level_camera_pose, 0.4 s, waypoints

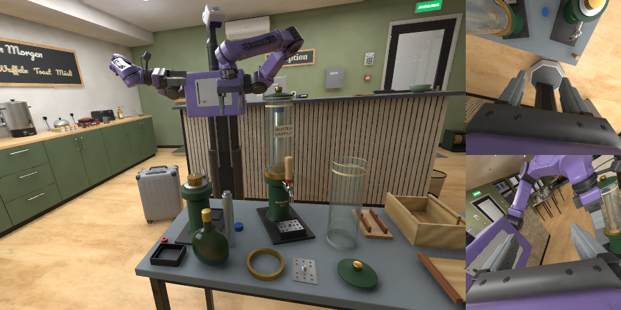R -207 -69 958, 99 7 15, 12 38 -92, 94. L -10 77 839, 0 100 0, -99 0 11, 60. Base. Camera 498, -2 29 96, 100 7 0
R448483490599507515512538408094 L497519460500600500401500511060 B500500500

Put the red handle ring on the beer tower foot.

R449482490 B500500633
